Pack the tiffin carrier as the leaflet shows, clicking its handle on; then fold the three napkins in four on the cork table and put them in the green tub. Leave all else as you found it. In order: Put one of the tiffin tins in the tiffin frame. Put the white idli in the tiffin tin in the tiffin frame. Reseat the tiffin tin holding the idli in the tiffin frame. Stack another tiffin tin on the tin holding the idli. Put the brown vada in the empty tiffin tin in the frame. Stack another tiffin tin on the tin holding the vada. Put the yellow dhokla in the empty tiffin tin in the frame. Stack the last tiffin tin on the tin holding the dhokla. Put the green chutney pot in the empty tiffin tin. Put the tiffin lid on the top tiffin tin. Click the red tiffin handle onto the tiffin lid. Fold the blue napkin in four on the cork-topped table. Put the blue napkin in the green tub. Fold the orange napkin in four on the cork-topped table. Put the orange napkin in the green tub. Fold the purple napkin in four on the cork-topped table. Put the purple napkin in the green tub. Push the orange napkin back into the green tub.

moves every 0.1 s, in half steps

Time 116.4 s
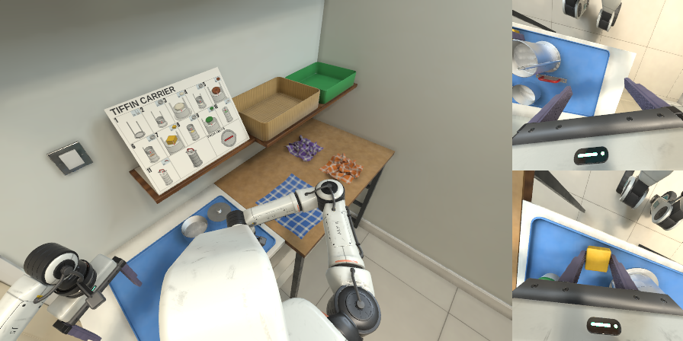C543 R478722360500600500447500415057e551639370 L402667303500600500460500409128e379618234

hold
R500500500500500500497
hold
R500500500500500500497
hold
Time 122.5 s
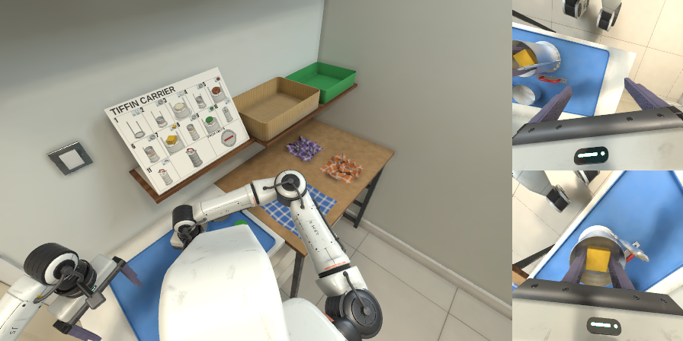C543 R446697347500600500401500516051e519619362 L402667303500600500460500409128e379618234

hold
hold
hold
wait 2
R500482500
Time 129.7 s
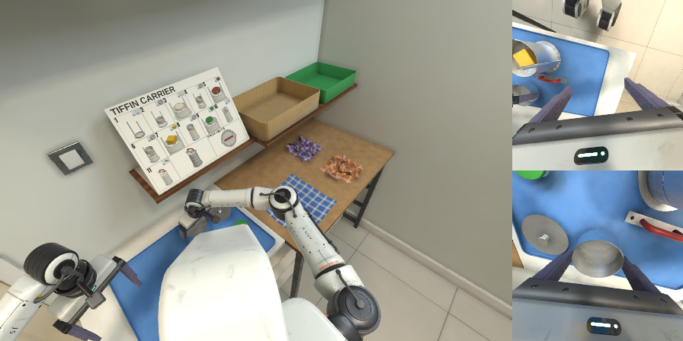C543 R426711394473594521441501419112e516638364 L402667303501600500460500409128e379618234

R537444483
R550442479
R560444475
R557442473
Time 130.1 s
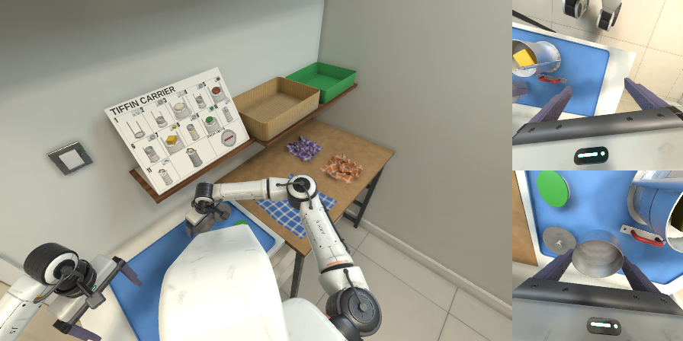C543 R437699389472594521441501419112e528630367 L402667303501600500460500409128e379618234

R551436475
R542428479
R534422481e533460494
R527420483498502500500e525458492
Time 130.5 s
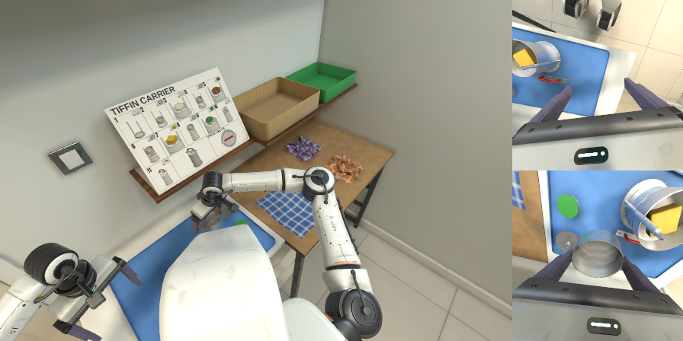C543 R446682384472594521441500419112e539622367 L402667303501600500460500409128e379618234

R523422486498506500500
R514422490500516498500
R507422494500526498500
R503422495500530500500
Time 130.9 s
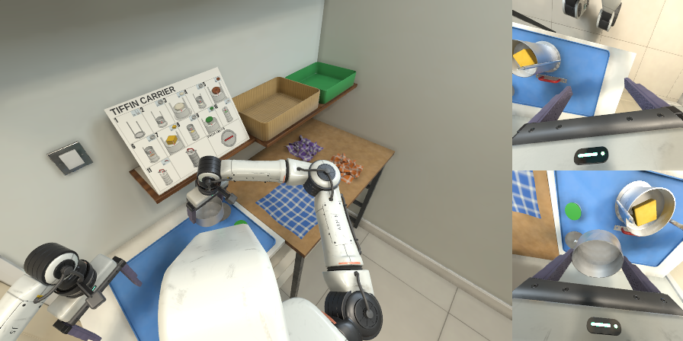C543 R449665383476594524430500429112e540614364 L402667303501600500460500409128e379618234

R503426495500532500500
R500440485500530500500
R498458476500530500500
R498480466500530500500
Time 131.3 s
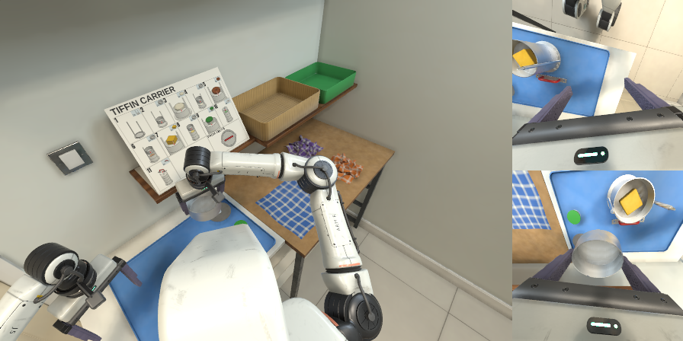C543 R449653378482594529415500448112e535606360 L402667303500600500460500409128e379618234

R496496458500530500500
R497500453500530500500e476476479
R497500453500530500500
R497500453500530500500
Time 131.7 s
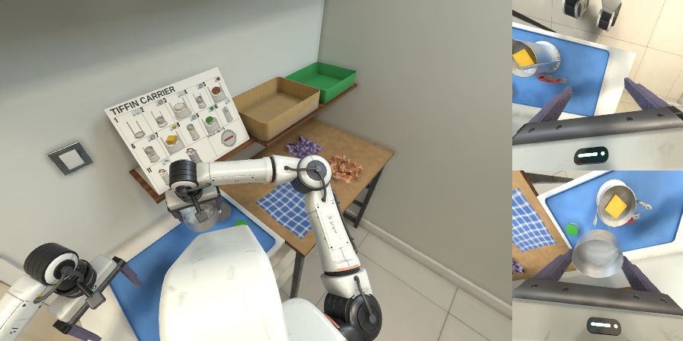C543 R448653368489594533405500469112e530601356 L402667303500600500460500409128e379618234

R495500454500530500500
R495500454500528500500
R497500453500528500500
R497500453498530500500
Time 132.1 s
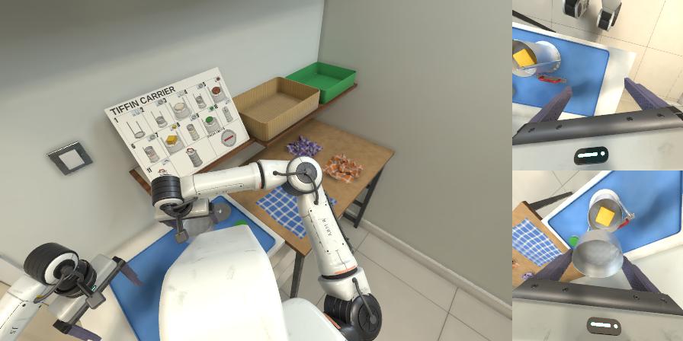C543 R447653358497594534400500492112e523598352 L402667303500600500460500409128e379618234

R497500453498530500500
R495498456500528500500
R497498462500524500500
R497500472500518500500
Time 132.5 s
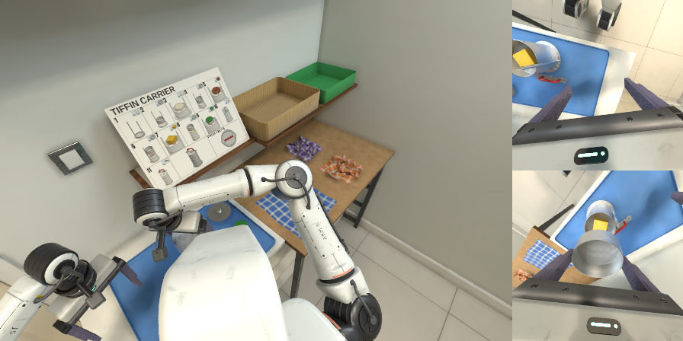C543 R446653349504594534401500512112e516595347 L402667303500600500460500409128e379618234

R500500484500510500500
R500500492500504500500
hold
hold
hold
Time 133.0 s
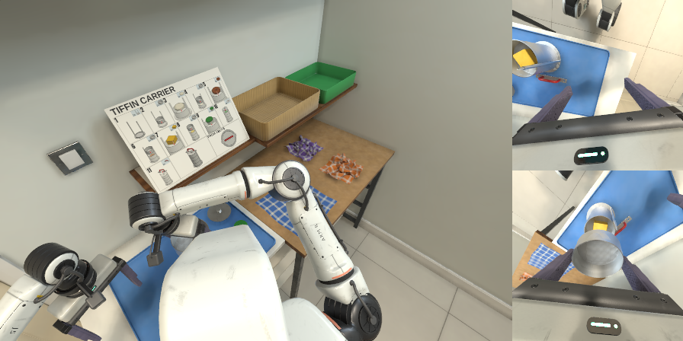C543 R446653347505594534401500515112e514595345 L402667303500600500460500409128e379618234

R500508502
R500516502
R500526502
R502534500
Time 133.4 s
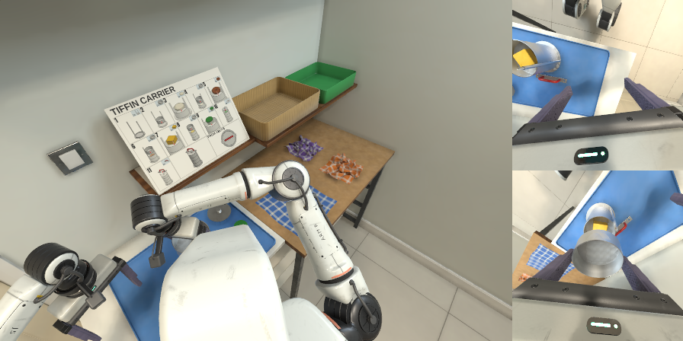C543 R446656347505594534401500515112e514596346 L402667303500600500460500409128e379618234

R500540500
R500542500e498508507
R500542500
R500542500
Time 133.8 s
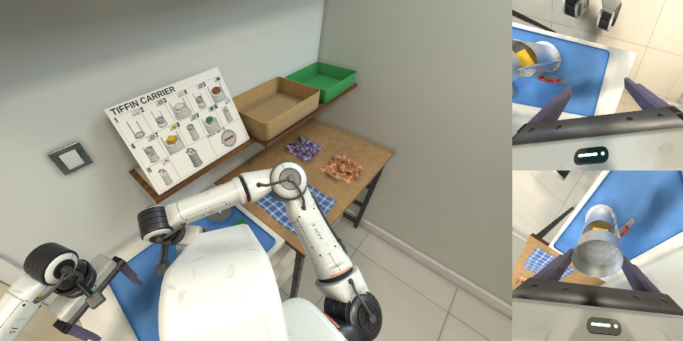C543 R446666347505594534401500515112e514599348 L402667303500600500460501409128e379618234

R500542500
R500540500
R500538500
R500534500
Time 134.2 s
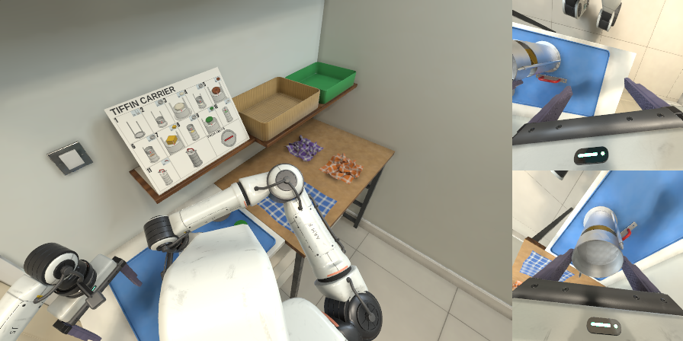C543 R446675348505594534401500515112e512602350 L402667303500600500460500409128e379618234

R500524500
R500514500
hold
hold
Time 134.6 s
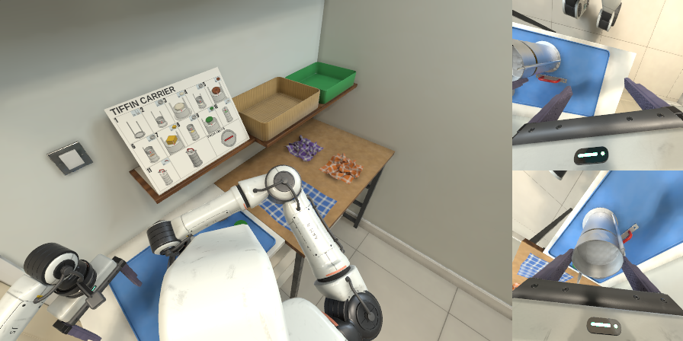C543 R446679348505594534401500515112e512604351 L402667303500600500460500409128e379618234

hold
R500502500
R500504500
R502506500
R502508500
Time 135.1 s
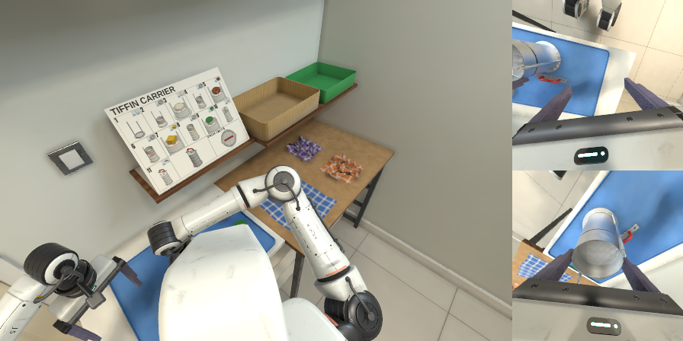C543 R446680347505594534401500515112e512604351 L402667303500600500460500409128e379618234

R500510500
R500508500
R500506498
hold
